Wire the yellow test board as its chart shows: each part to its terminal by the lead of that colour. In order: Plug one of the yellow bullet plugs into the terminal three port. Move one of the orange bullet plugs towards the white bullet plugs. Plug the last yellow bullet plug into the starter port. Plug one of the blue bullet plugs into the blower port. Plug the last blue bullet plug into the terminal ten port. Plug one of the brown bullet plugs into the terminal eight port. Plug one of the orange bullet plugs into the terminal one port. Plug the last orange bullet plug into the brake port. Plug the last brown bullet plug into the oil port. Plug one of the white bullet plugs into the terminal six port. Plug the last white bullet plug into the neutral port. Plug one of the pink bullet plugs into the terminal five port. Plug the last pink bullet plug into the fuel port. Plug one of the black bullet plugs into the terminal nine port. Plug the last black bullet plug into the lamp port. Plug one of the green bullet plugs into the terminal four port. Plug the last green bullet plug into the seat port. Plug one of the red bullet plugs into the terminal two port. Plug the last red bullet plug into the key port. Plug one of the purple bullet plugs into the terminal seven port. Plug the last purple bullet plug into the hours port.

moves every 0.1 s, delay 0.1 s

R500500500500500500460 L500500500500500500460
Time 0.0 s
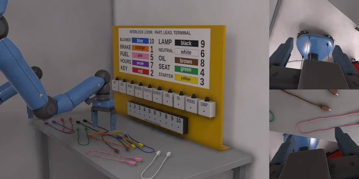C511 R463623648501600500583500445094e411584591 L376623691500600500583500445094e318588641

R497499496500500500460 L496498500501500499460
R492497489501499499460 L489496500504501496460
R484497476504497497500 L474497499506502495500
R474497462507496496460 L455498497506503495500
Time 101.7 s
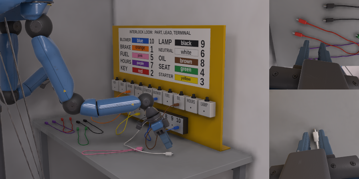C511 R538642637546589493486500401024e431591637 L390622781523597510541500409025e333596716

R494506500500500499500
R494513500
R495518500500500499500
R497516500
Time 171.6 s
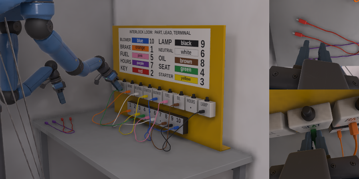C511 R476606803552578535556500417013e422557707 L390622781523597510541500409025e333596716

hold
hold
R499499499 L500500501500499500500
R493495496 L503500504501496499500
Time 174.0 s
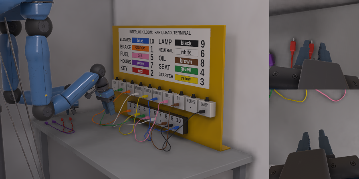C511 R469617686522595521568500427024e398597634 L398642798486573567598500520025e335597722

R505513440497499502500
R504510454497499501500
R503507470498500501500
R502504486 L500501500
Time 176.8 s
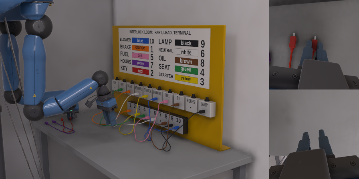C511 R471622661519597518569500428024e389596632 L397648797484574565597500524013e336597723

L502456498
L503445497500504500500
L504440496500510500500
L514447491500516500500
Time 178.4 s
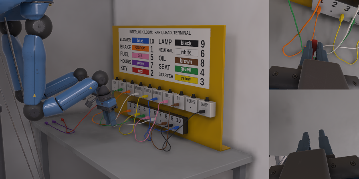C511 R471622661519597518569500428024e389596632 L459616758553573543563500422013e350596725

L551527515
L546531525499502499500
L542532527
L534527523
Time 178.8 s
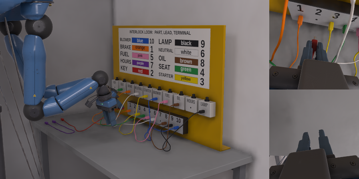C511 R471622661519597518569500428024e389596632 L481628764557573538556500417013e367592729

L523519516500500500500
L512511509
L504504504
L500501501
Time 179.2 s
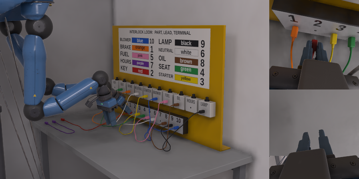C511 R471622661519597518569500428024e389596632 L490635770557573538556500417013e379587732

hold
hold
L505501504
L510501507
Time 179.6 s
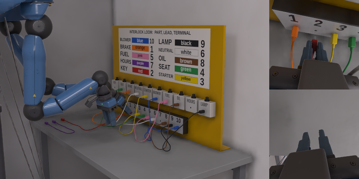C511 R471622661519597518569500428024e389596632 L491635770557573538556500417013e379587732

L511500508
L509500507
L509500507
L512500508
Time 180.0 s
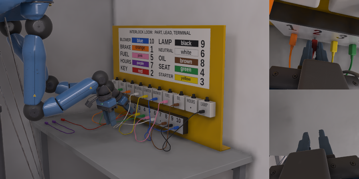C511 R471622661519597518569500428024e389596632 L495635773556573538556500417013e383585734

L513500509
L512500508
L513500508
L512500508
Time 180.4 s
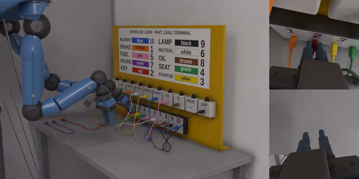C511 R470621660519597518569500428024e389596632 L496635774555575537556500417013e387582735

L507500504
L502500501502500497500
L501500500
hold
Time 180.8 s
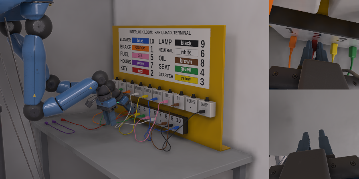C511 R471622661519597518569500428024e389596632 L496635774556574538556500417013e385583735

hold
hold
L502499501500500499511
hold
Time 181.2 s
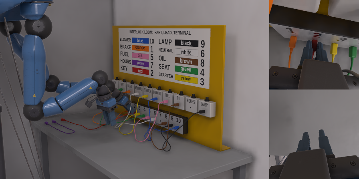C511 R471622661519597518569500428024e389596632 L496636774556573538556500417013e385584735

hold
hold
hold
hold
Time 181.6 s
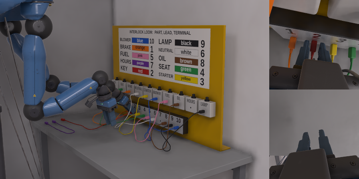C511 R471622661519597518569500428024e389596632 L496635774557573538556500417024e385584735

L499500499
L493496495
L484490490
L470483481500498501500
L458477474500495501500
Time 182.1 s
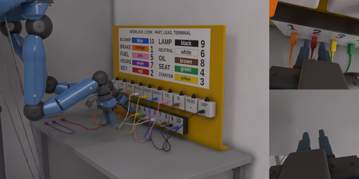C511 R471622661518597518569500428024e389596632 L493633772557573538556500417024e381586733

L449475474499488501500
L444477481498481502500
L441486497497476503500
L439496513497472503500
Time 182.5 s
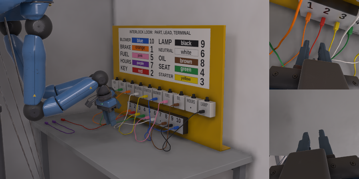C511 R471622661519597518569500428024e389596632 L471623762549574546569499428024e365593727

L439502522496468503500
L440504526496466503500
L441504526496466502500
L442504525495465502500
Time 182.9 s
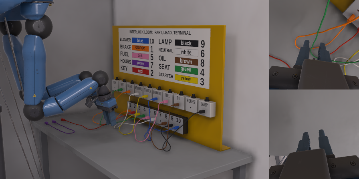C511 R471622661519597518569500428024e389596632 L445623769522579557594499466024e355595726

L442504524495465501500
L443504524495465500500
L442505524495466500500
L442505524495467499500
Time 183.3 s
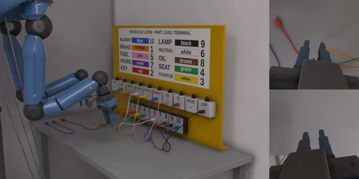C511 R471622661519597518569500428024e389596632 L420624780492584554599499517024e350596727

L441507524496469499500
L442511523497472499500
L454523518498476499500
L468535512498481499500
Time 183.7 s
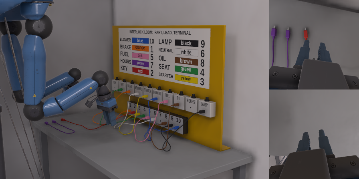C511 R471622661519597518569500428024e389596632 L394628790472587540581499559024e344597727

L484534506499489499500
L495525502500496500500
L499513500
hold
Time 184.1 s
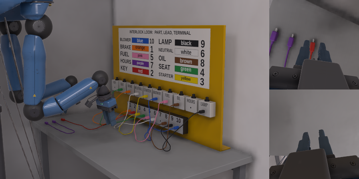C511 R471622661519597518569500428024e389596632 L386641793466588532569500573024e342597727

hold
hold
hold
L502503498
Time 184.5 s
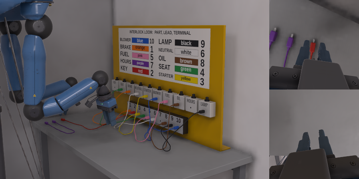C511 R471622661519597518569500428024e389596632 L385642793466588532569500573024e342597726

L504507496
L504513495499499499500
L503518496498498498500
L502516498
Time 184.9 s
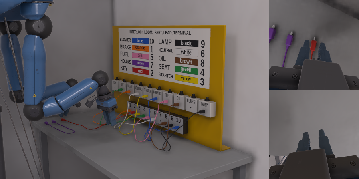C511 R471622661519597518569500428024e389596632 L387645792466589532568500573024e342597726

L501510499
L500505500
hold
hold
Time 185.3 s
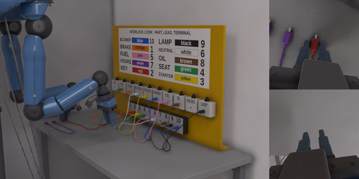C511 R471622661519597518569500428024e389596632 L387650791467589530567500574024e342597727

hold
hold
L500500499500500500476
hold
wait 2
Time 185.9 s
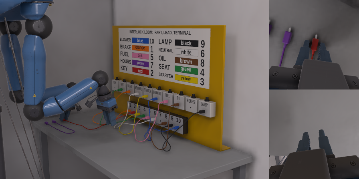C511 R471622661519597518569500428024e389596632 L387651791467589530567500574024e342597727

hold
hold
L500498500
L500490500
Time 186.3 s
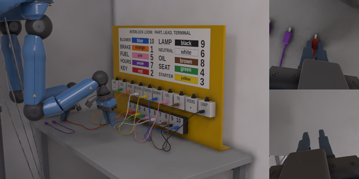C511 R471622661519597518569500428024e389596632 L387650791467589530567500574013e342597727

L500479501
L500461501500501500500
L500446500500504500500
L501440501502514499500
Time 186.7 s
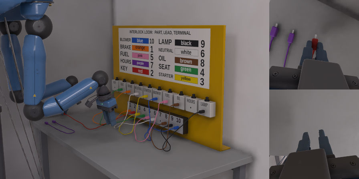C511 R471622661519597518569500428024e389596632 L387637792468590531569499573013e342597727

L505440503504524498500
L517448507503531500500
L531460511501535502500
L543476514500536503500
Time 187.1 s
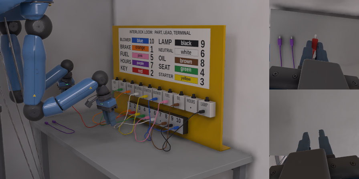C511 R471622661519597518569500428024e389596632 L393613794484589544591496541013e342597727

L550488515499537503500
L552494515499538502500
L551496514500538500500
L551496513500538499500
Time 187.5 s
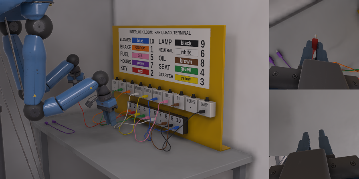C511 R471622661518597518569500428024e389596632 L414608800506589545599501486013e352595733

L551495513500538499500
L553496515501537499500
L555497519501534499500
L554498525500528499500
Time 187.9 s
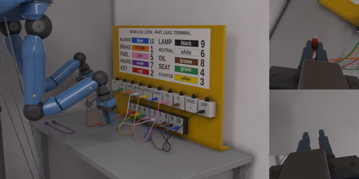C511 R471622661519597518569500428024e389596632 L437607806530589536576501435013e362592741

L550499528500522499500
L537500522500513499500
L523500515
L510499507
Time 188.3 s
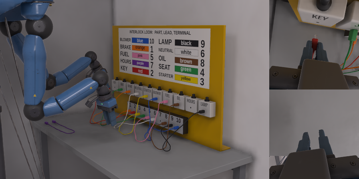C511 R471622661518597518569500428024e389596632 L457606817539588526555500417013e375584754

hold
hold
hold
L505501504
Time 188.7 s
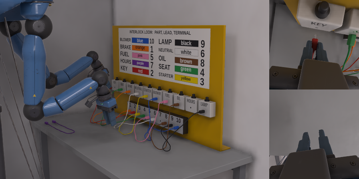C511 R471622661519597518569500428024e389596632 L458606818539588526556500417013e377583755

L509501507
L510500507500500499500
L509499506
L510499506
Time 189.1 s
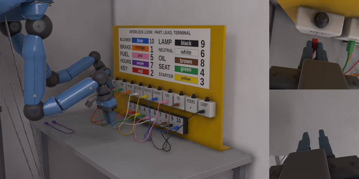C511 R471622661519597518569500428024e389596632 L461606820540588526556499417013e379581757

L512499508
L513500509
L513500510
L512500508
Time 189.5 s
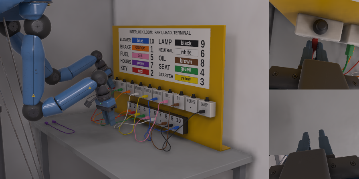C511 R470621661519597518569500428024e389596632 L463606821538589525556499417013e382578759

L511500508
L506501504
L501501501
L500500500
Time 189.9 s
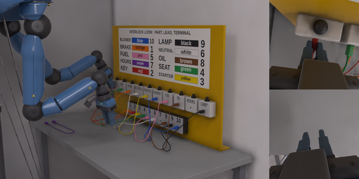C511 R471622661519597518569500428024e389596632 L463606821538589525556499417013e382578759

hold
L502500501501500499500
hold
L502500501501500499511
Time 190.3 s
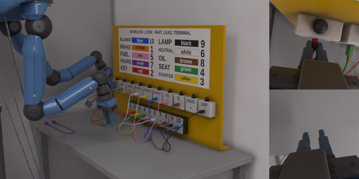C511 R471622661519597518569500428024e389596632 L463606821539588526556500417013e381579758

hold
hold
hold
R499499501 L498499499
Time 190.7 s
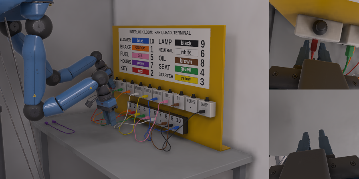C511 R471622661519597518569500428024e389596632 L464606822540588527556500417024e381579758

R494498507500499500500 L493494495
R487498515501497499500 L485487490
R477500529501494498500 L473476483502501498500
R467501542502491498500 L461468477503501495500
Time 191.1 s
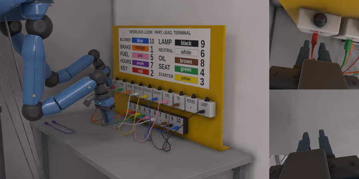C511 R468621666519596519571500430024e388596631 L459602818540587527556500417024e379581757

R462501549503488498500 L451468477506502490500
R460502551504486498500 L446471480508503487500
R459503552505484497500 L443473482509503485500
R460503552506482497500 L443475483510504484500
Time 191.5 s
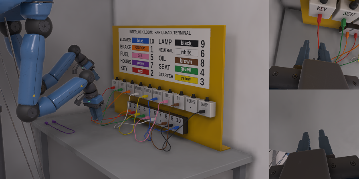C511 R451622688518595526583499445024e385595623 L437588809555577534553500415024e362591746

R460503553507480498500 L444476484509504485500
R460503553507479498500 L447478485507503488500
R460502553508478499500 L460484489504501492500
R460502553508477499500 L476491493502501496500
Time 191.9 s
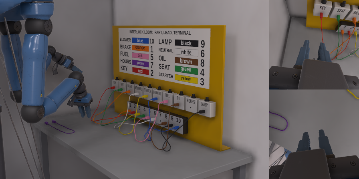C511 R433624711512591540596499472024e391595620 L413578802570559539549500413024e342597730

R459503552508477500500 L489496497
R459502552508477501500 L497499500500500500500
R459502552508477501500
R458501552508478501500
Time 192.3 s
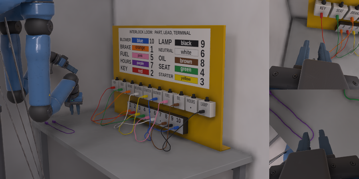C511 R415625733497586551600500506024e397596628 L409577801572557539548500412024e339597725

R458501551508479502500
R458501551507479502500
R458502551506480502500
R458503551506482503500
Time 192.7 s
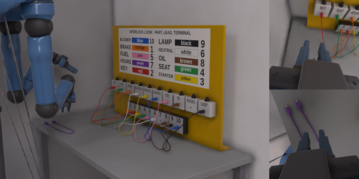C511 R396626756478580556593500537024e400596643 L409577801572558539548500412024e339597725

R459505551506483503500
R461508549505485503500
R469520538504488503500
R478531526503491502500
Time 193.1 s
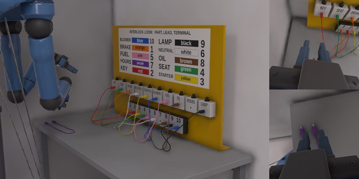C511 R379630777461575554581500558024e400592664 L409577801572558539548500412024e339597725

R490531513502495501500
R498523504
R501512500
hold
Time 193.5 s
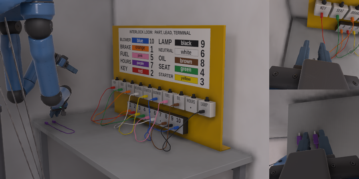C511 R374642782457573553577500564024e399589672 L409577801572558539548500412024e339597725

hold
hold
R501503499
R502507498
R502513498
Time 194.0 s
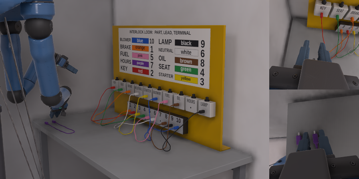C511 R375642782457573553577500563024e399589672 L409577801572558539548500412024e339597725

R501517498
R500514499
R500509500
R500504500
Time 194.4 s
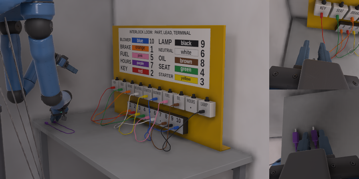C511 R375649781457573553577500563024e400589672 L409577801572558539548500412024e339597725

R500501500
hold
hold
R500500500500499500476
hold
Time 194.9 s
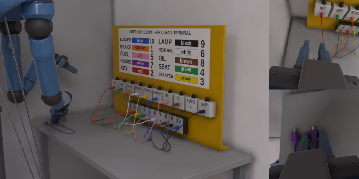C511 R375650781457573553577500564024e400589672 L409577801572558539548500412024e339597725

hold
hold
hold
hold
R501495499
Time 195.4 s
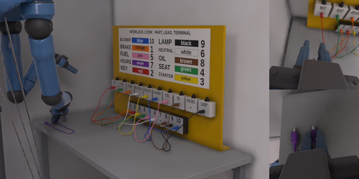C511 R375650781456573553577500564013e400589673 L409577801572558539548500412024e339597725

R504487497
R508473495500501500500
R513457493500502500500
R519447491500505501500
